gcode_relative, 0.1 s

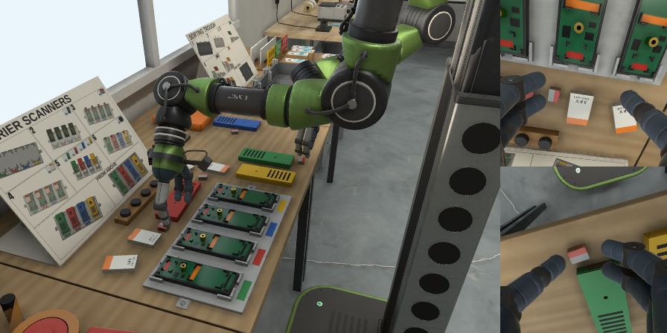R 245 -159 57, 6 3 -100, 16 99 4, 33, tips 0 -25 146, 12 24 147, -12 24 147. L 436 280 107, 0 0 -100, -9 100 0, 68, tips 0 43 145, 12 -42 146, -12 -43 146. Base. Camera 61 880 623, 28 -81 -52, -95 -33 0

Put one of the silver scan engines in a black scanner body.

T1 G91 G1 X2.5 Y-1.0 Z-0.1 A-0.2 B1.0 C2.6 S32.7
T2 G91 G1 X0.0 Y0.0 Z0.0 A0.0 B0.0 C0.0 S67.9
